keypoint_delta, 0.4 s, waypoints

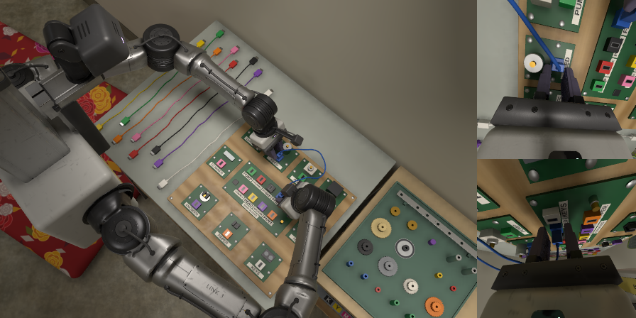R 149 1134 298, -30 91 29, -69 1 -73, 27. L 120 1136 447, 31 91 -28, -68 0 -73, 21. Base. Camera 1185, 1 94 35, 100 -1 0

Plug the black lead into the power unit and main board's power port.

R510422510504509480517509480 L489426501491508517485508522 B500500500
